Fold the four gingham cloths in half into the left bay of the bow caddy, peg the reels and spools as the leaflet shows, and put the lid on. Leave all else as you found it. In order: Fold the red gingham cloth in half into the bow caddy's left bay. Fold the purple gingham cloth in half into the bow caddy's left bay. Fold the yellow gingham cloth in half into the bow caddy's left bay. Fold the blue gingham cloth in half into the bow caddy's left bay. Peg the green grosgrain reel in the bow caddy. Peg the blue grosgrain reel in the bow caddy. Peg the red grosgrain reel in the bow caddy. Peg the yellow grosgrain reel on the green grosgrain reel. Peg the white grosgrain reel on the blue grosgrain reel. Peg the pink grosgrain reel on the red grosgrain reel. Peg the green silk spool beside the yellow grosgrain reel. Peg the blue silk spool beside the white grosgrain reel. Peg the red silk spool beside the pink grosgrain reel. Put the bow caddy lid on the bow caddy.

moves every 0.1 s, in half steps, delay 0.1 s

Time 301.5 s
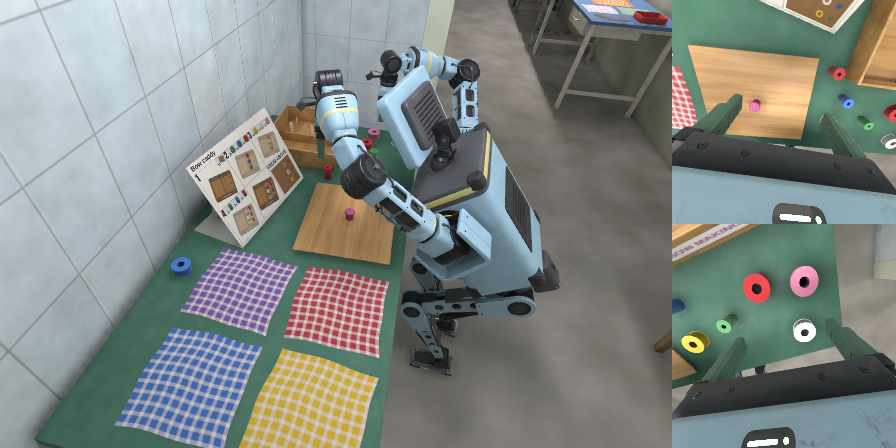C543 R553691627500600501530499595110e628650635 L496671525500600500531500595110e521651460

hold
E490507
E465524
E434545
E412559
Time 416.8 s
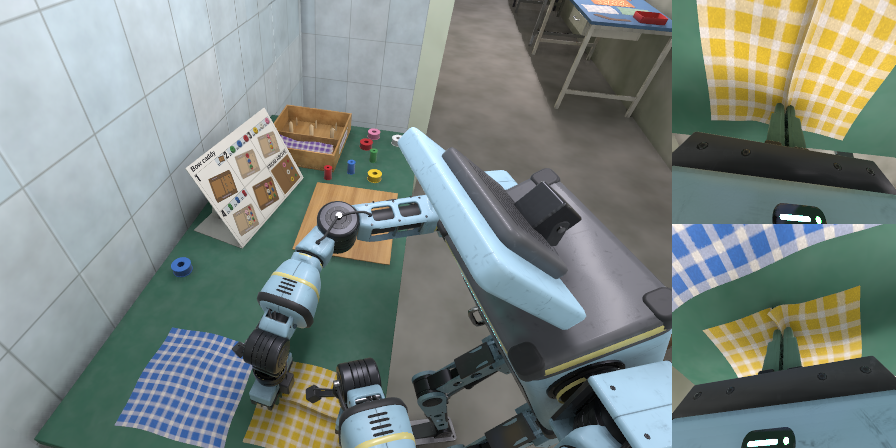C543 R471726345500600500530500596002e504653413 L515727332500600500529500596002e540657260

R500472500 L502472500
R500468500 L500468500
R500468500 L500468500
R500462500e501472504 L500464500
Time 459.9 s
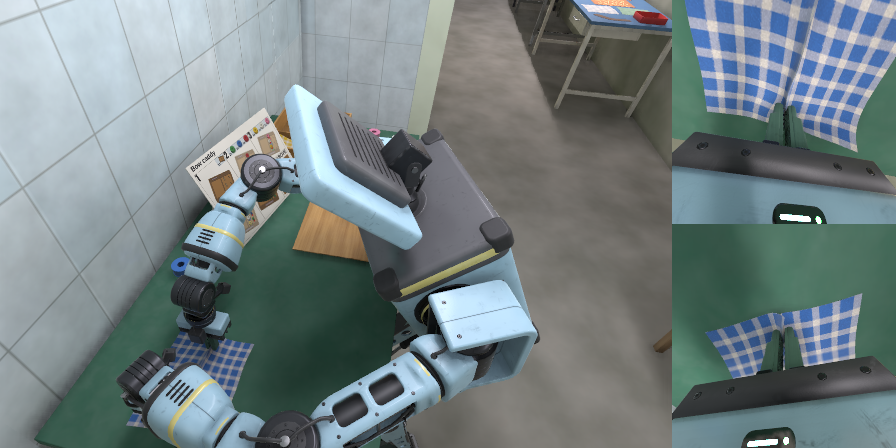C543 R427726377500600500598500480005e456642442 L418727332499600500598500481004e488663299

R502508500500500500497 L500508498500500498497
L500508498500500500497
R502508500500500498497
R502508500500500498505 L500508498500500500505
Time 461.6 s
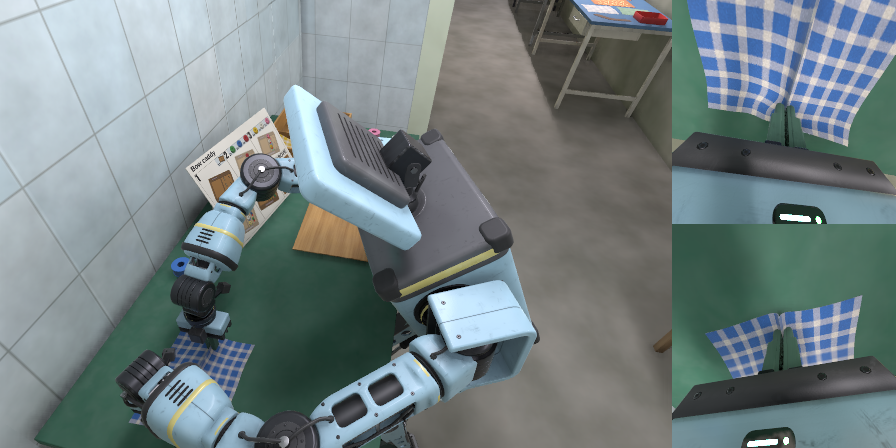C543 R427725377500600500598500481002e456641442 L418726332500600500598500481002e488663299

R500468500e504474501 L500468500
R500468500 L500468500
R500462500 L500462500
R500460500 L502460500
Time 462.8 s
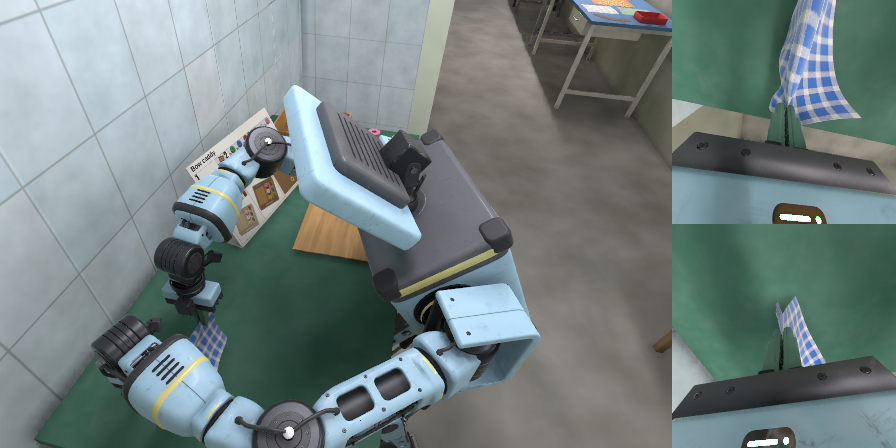C543 R427695377500600500598500482002e460624445 L419696332500600500598500481002e488648297

R488482512500476500500 L523480508500476500500
R488486512500476500500 L526484511500474500500
R487488514500474500500 L528486511500474500500e511488484
R487488514500472502500 L528488513500474500500
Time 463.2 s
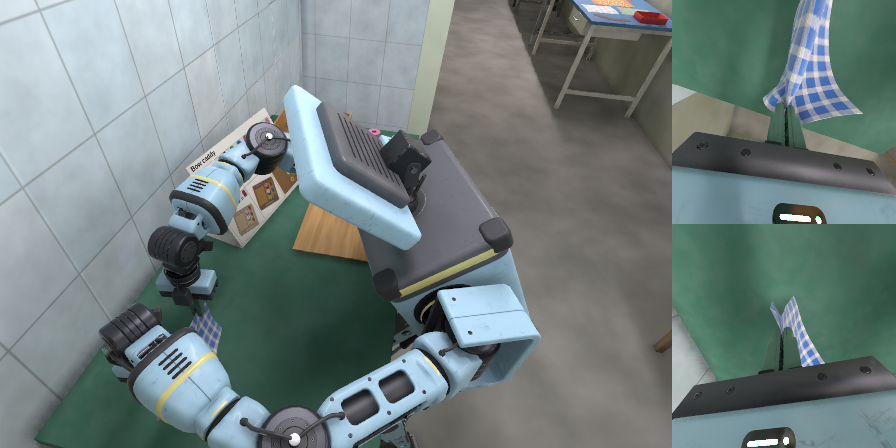C543 R425691379500600500600500499002e459624448 L424692334500600500600500499002e491646293

R486488512500472502500 L528488515500474500500
R488488510500474500500 L528488515500472498500
R488488508500474500500 L530488516500472498500
R486488508500472500500 L529488518500474500500
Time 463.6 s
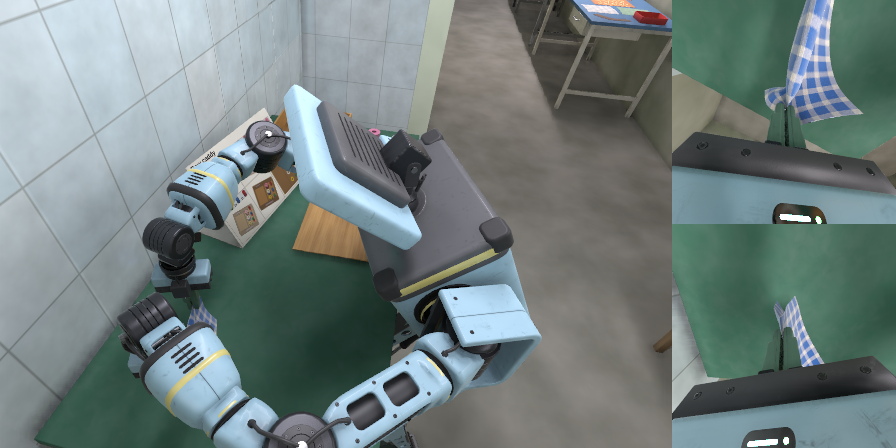C543 R422688382500600500598500520002e459624450 L431689338500600500598500520002e492645291

R486488508500472500500 L527488519500474500500
R489488506500474500500 L527488519500472500500
R489488504500474500500e504496501 L527488519500474500500
R489488504500474500500e503494496 L526486521500474500500e503488494
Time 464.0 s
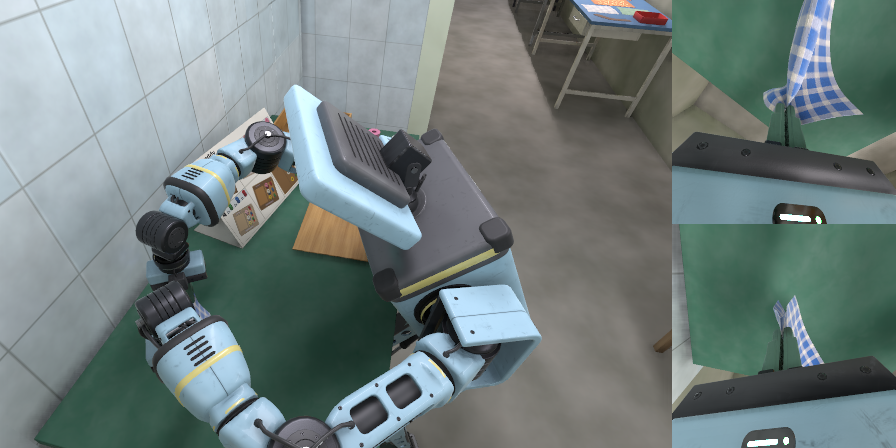C543 R419685383500600500592500539002e458625450 L437687342500600500592500540002e493644290

R489486502500474502500 L526488523500474500500e505486497
R489486502500472502500 L526488525502472500500
R490488500500472500500 L526488525502472500500
R492490500500474500500 L526488525500474500500
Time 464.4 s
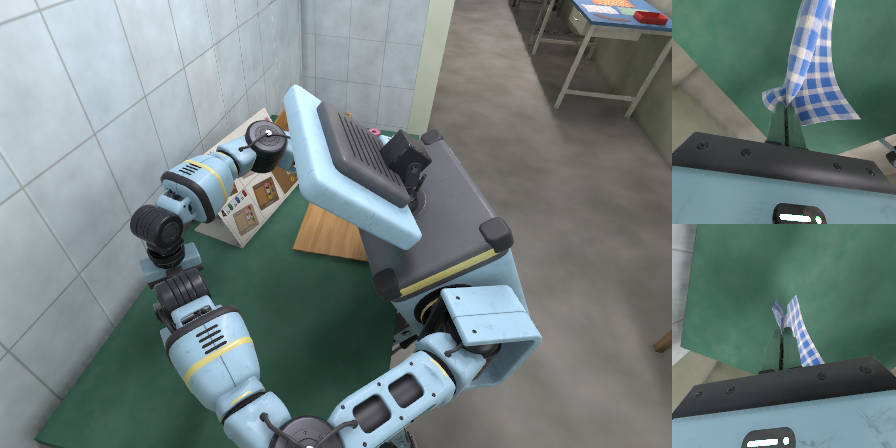C543 R417682384500600500582500557002e459625449 L443684347500600500582500558002e494642289

R492488499500474500500 L523488527500474498500
R492488499500474500500 L523488529500474500500
R492488499498474502500 L521488526498474502500
R493488497495474503500 L519488526498474502500
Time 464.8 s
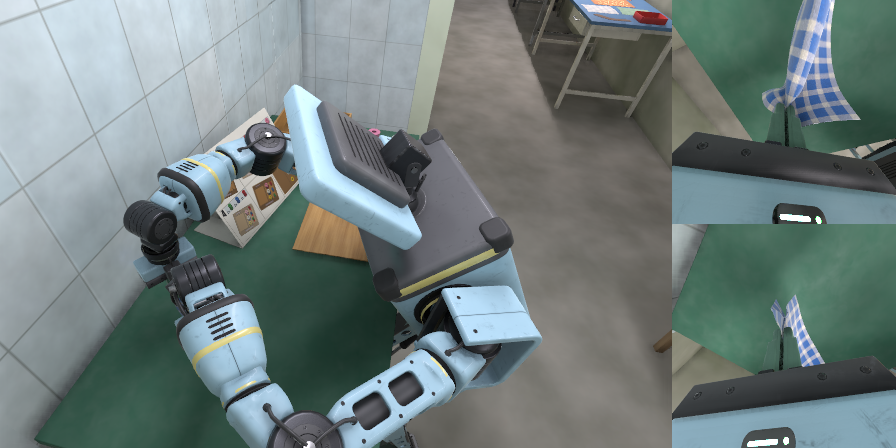C543 R415680384500600500569500573002e459625448 L448681353499600499569501573002e493640291

R495488495493474505500 L519488528495474503500
R495488493493474505500 L519488528493474505500
R495488495493474505500 L518488526493474505500e492478519
R497490493493476505500 L515488527493476505500e492474523
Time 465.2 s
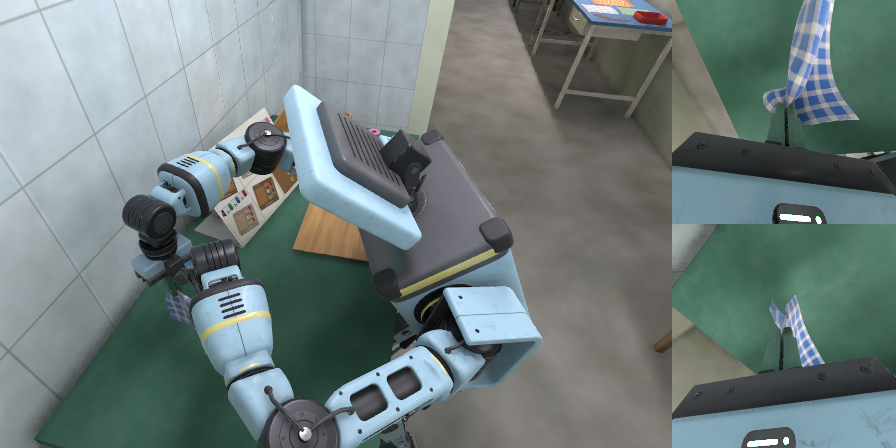C543 R414677383497600495553506585002e458625450 L452679359497600495553506585002e491636295

R497492493491476504500e500496512 L515490527493476505500e493466525
R500494492491474504500 L515494529493474505500e494458531
R500492492491474504500 L515494529491474502500e492466533
R502496490491476504500 L515494527491476502500e490478533
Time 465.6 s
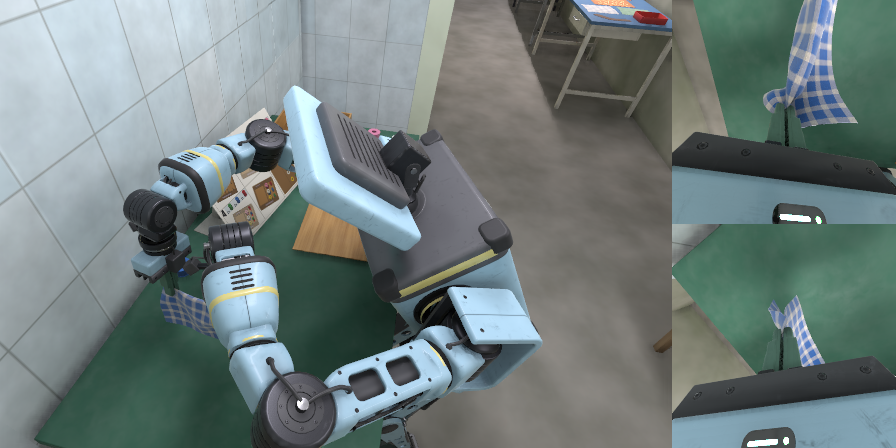C543 R414675381496599488535513593002e458625452 L456677365495599488535513593002e489629302

R502496490489476502500 L513496527491476502500e489480535
R504498491489474502500 L513498529491474502500e493472537
R504498491491474502500 L511498530491474502500e496462544
R506498491491474502500 L511498530491476502500e496468544
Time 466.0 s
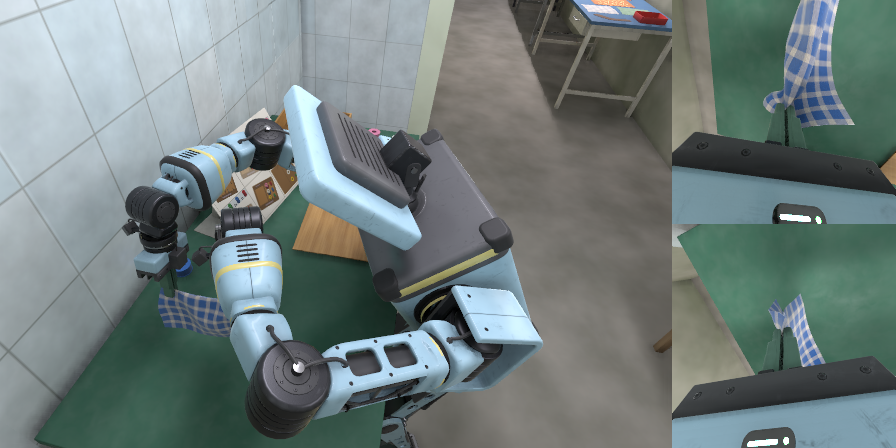C543 R414675379497598480517520597002e457626455 L459676371497598480517520597002e487622310

R506496491490476500500 L511496530492476500500
R508500489490476500500 L511500530492474500500
R510500490490476500500 L509500530492474500500
R512500490490474500500 L509500530492476499500
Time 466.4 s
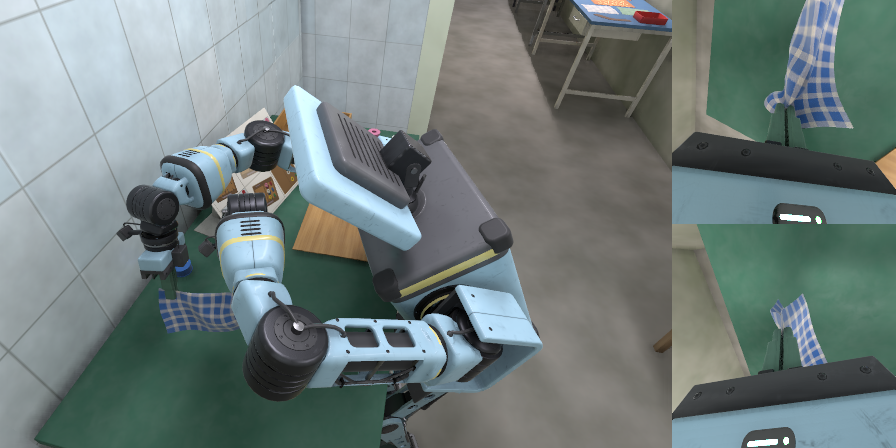C543 R416674377501596473498527596002e456629457 L461676378501596473498527596002e485619320

R512498490490474500500 L509498530492476499500
R512498490492476499500 L509498530490476498500e499482549
R512500492492476499500 L507500528490476498500e505474548
R512500492492478499500 L505500525492478499500e504482542
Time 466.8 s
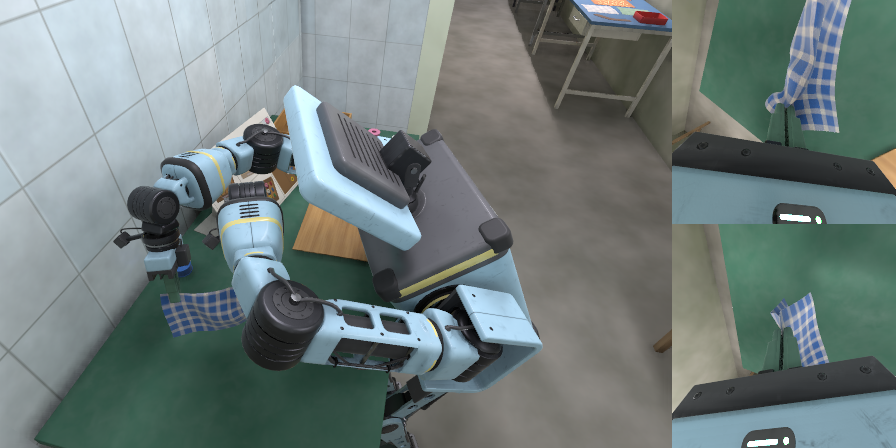C543 R418674374507594468480533592002e456631457 L463675384507594467481534592002e485616331

R509500494492484499500 L504500521494482499500e500494533
R507498495494488499500 L501498515496488499500
L501500506498494500500
R502500500500498500500
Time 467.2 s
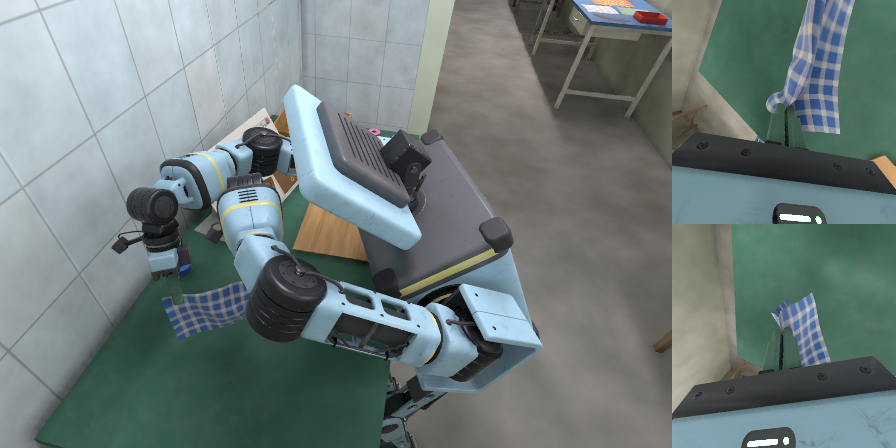C543 R420674373512593464470538588002e455633458 L463675388512593465470538588002e485615336

R500500500
L500500500
hold
R500504500502500500500 L500504500502500500500
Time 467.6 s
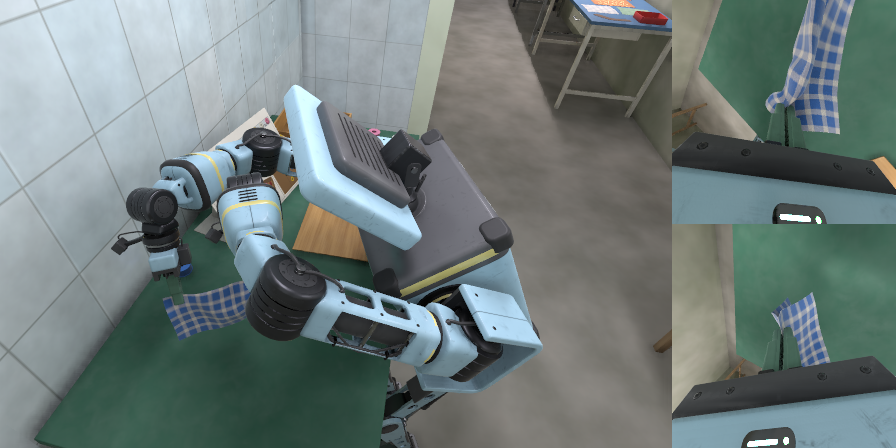C543 R420674373512593464470538588002e455633458 L463675388512593464470538588002e485615336

R500512500506500501500 L500512502506500503500
R500522502509500504500 L500520502509498504500
R500528502511500504500 L500528502511498504500
R500534502513500505500 L497534504515500505500
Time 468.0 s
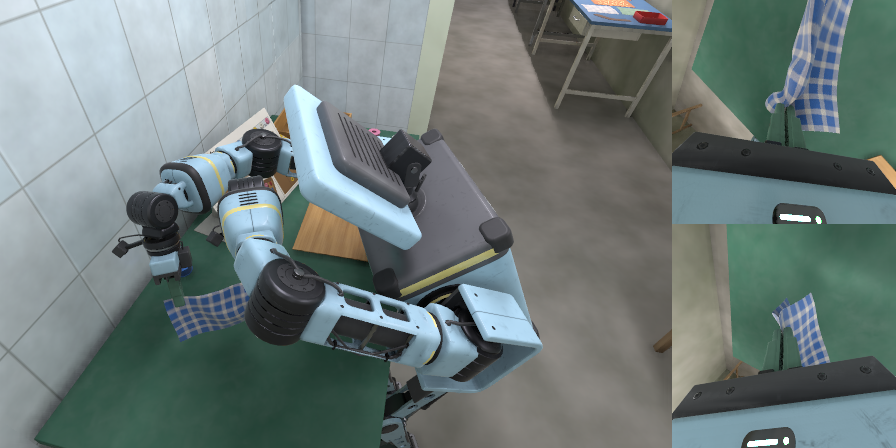C543 R420677374510595469469533589002e455634456 L463679388511595469469533589002e484617332

R499538504517500505500 L497538506517500505500
R499540504517500505500e503498476 L499538504517500505500
R499540504517498507500 L499538504517500505500e497518471
R499538506517498507500 L499538504517500505500e499514473
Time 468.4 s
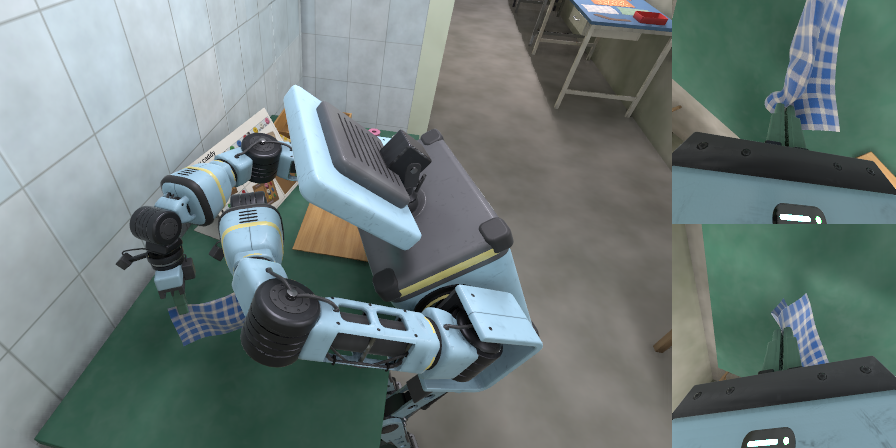C543 R420686374507598481468520593002e456634451 L463687389507598481468520593002e483622326

R499538506517500505500 L499540506517500507500
R497540504517500505500 L497540504517500507500
R497536504515500505500 L497534504515500505500
R499530504513500505500 L499528504513500505500
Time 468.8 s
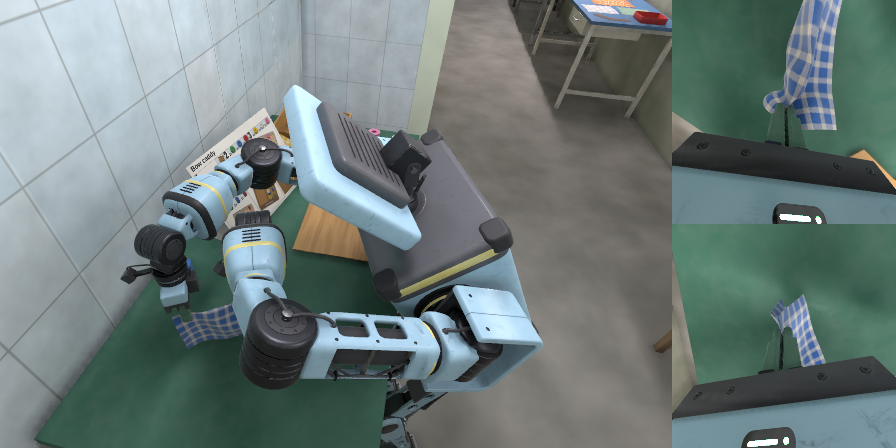C543 R420694375502600494467507594002e456636446 L463695390502600493467507594002e483626320

R500522502509500504500 L499522504511500504500
R500514502506500503500 L500514502
L500506500
L498500500502500500500
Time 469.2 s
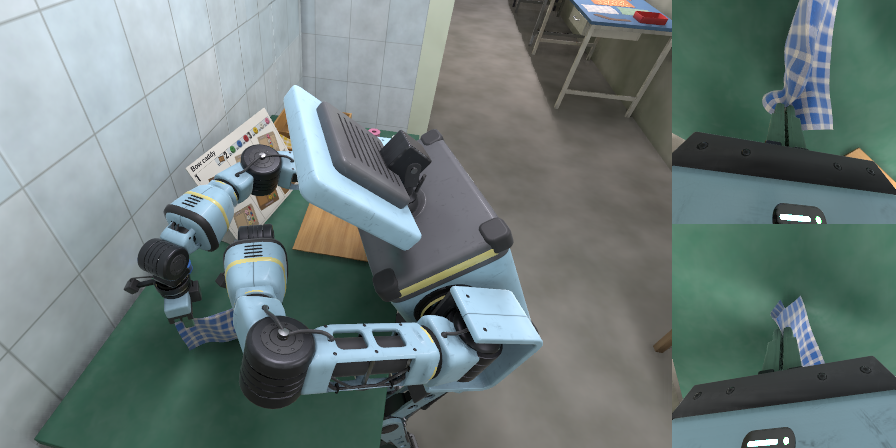C543 R419698376500600500467500594002e456637444 L463700391500600500467500594002e483629318

L500500500
hold
hold
hold
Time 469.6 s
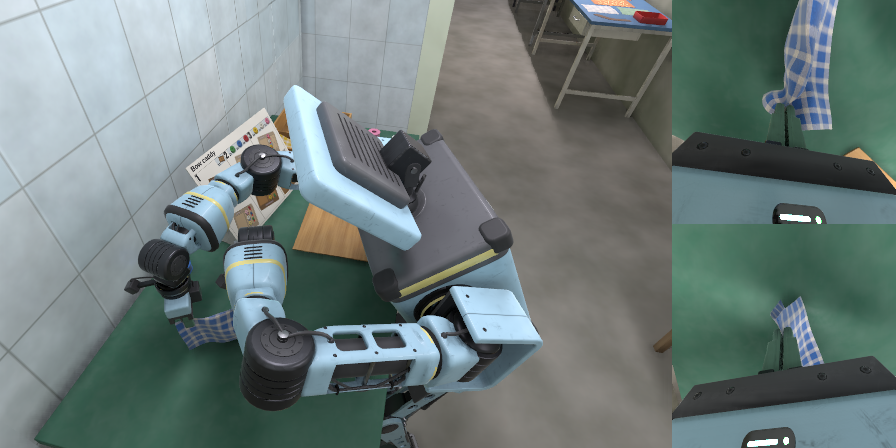C543 R419698376500600499467500594002e456637444 L463700391500600500467500594002e483629317

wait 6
R500504500 L500504500
R500508500 L500506500
R500512500 L500510500
R500512500 L500514500
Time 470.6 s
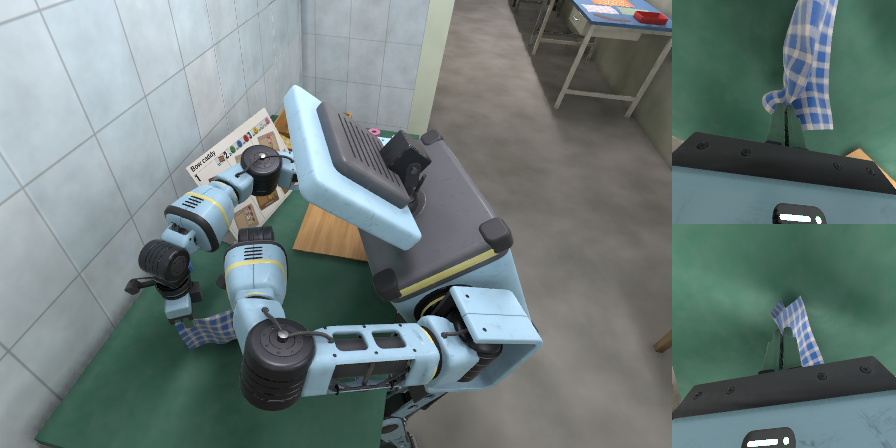C543 R419699376500600499467500594002e456638444 L463700391500600500467500594002e483630317

R500514502 L500516502
R499516504 L499516504
R499516506 L497516506
R499516506 L497516507
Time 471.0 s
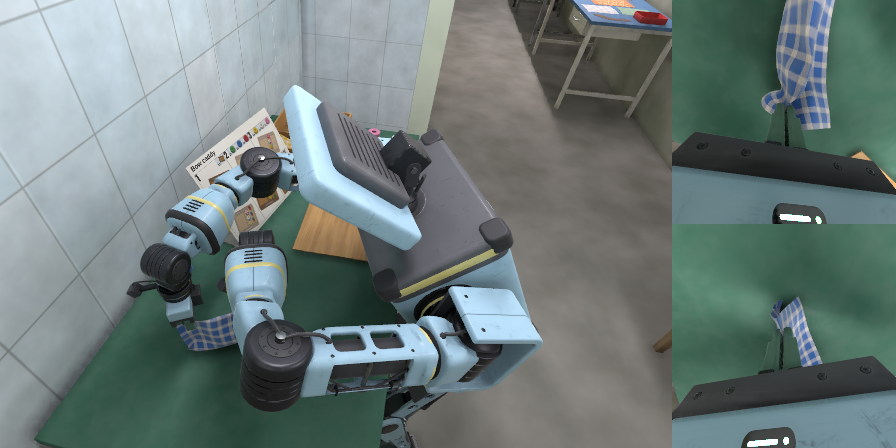C543 R419703377500600500467500594002e456640445 L462704391500600500467500594002e482632318

R499516506 L497514507
R499516506 L499516506
R499516504 L499516504
R500516502 L500516500
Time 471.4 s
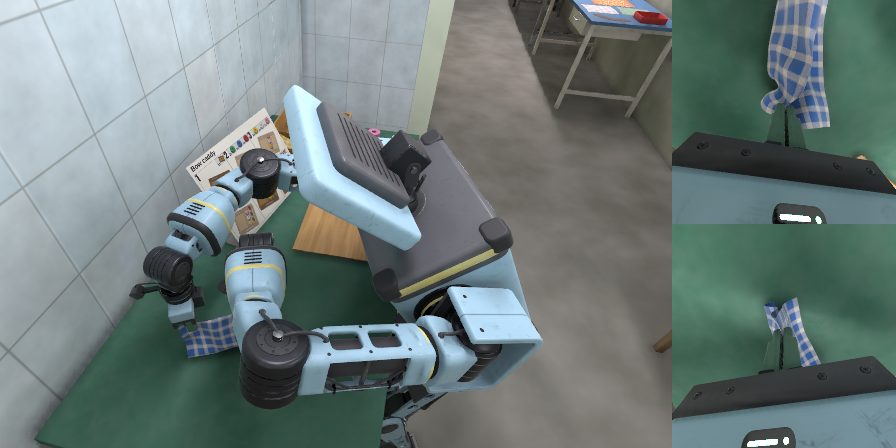C543 R419706378500600499467500594002e455641446 L462707393500600500467500595002e481634320

R500516500502500500500 L500516500e499500504
R500516500 L500516500
R500516500 L500516500
R500514500e500502498 L500516500
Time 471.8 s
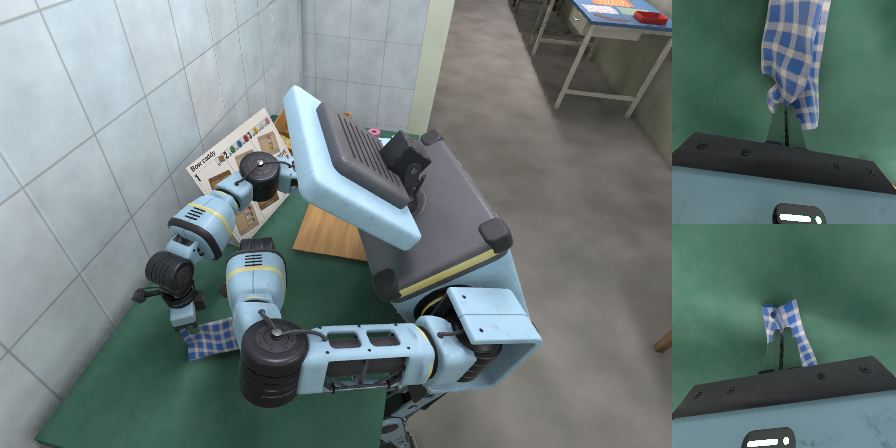C543 R419710378500600500467500594002e455643445 L462711393500600500467500594002e481635320

R500512500e501498496 L500512500
R500508500 L500508500
hold
hold
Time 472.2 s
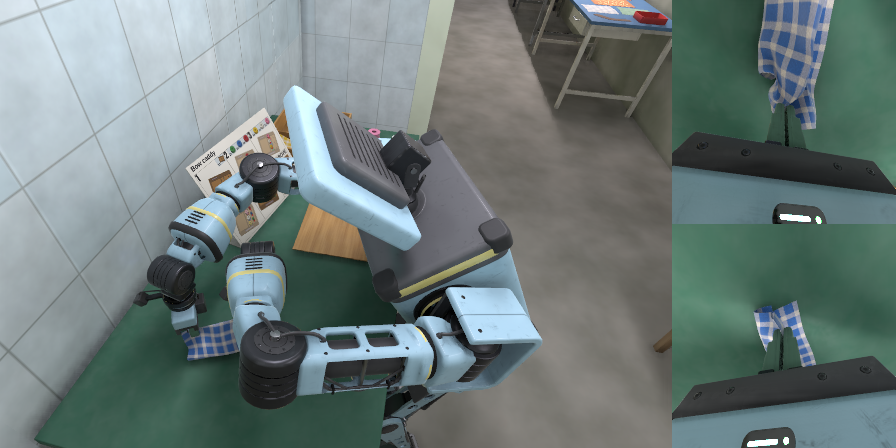C543 R419712378500600500467500594002e455643445 L462713393500600500467500594002e480636320

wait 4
R500508500 L500508500
R500514500 L500514500500500500510
R500512500 L500510500500500500508
hold
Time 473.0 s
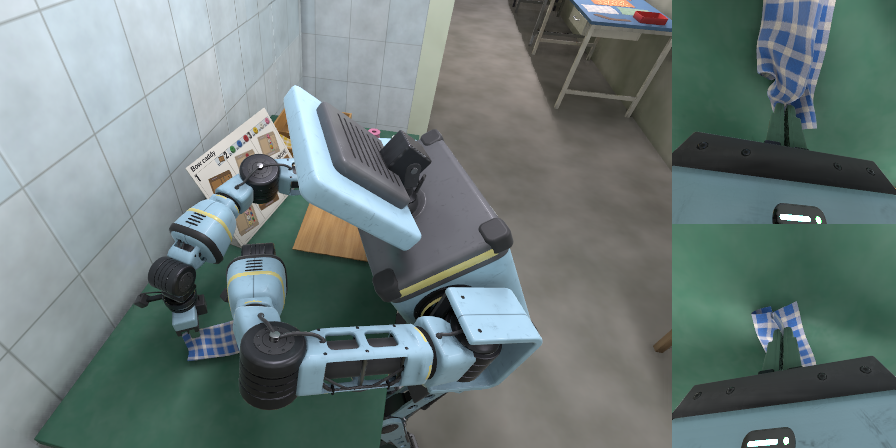C543 R419714378500600500467500594002e455645445 L462715393500600500467500595012e480637321

L500500500
L500500500500500500508
hold
hold
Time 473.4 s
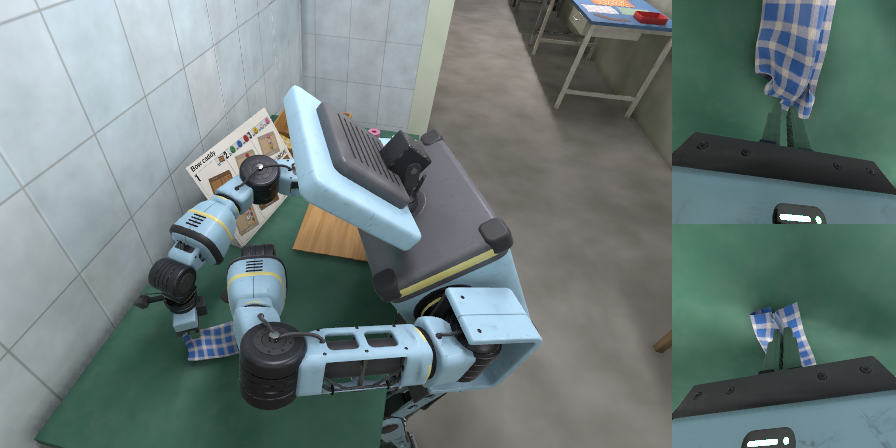C543 R419714378500600500467500594002e455645445 L462715393500600500467500595017e480637321

hold
L500500500500500500509
hold
L500500500500500500506
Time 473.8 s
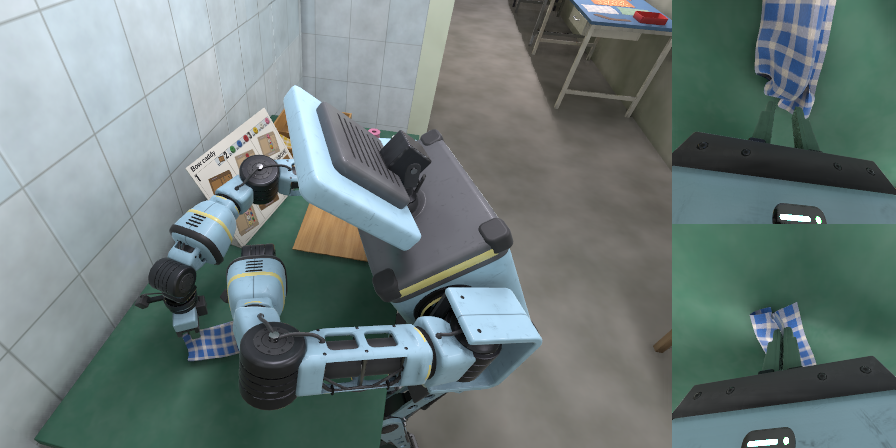C543 R419714378500600500467500594002e455645445 L462715393500600500467500595027e480637321

hold
hold
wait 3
L500494500
L500488500500500500505
